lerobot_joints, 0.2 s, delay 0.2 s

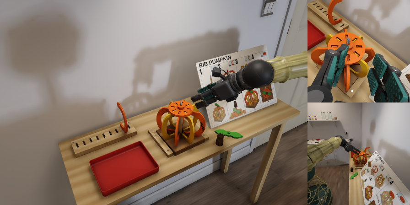R joints 124 51 73 125 71 57 62, 728 -100 216, 71 29 -65, 38 -93 -1, 48. Torso joints 439. Camera 194 457 730, 69 -44 -58, -56 -83 -3
{"j1.pos": 124.1, "j2.pos": 51.4, "j3.pos": 73.4, "j4.pos": 124.8, "j5.pos": 71.0, "j6.pos": 56.6, "j7.pos": 61.7, "grip.pos": 43, "t1.pos": 439.5}

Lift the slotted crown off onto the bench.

{"j1.pos": 123.5, "j2.pos": 43.1, "j3.pos": 74.5, "j4.pos": 119.5, "j5.pos": 68.7, "j6.pos": 60.4, "j7.pos": 69.0, "grip.pos": 43, "t1.pos": 440.6}
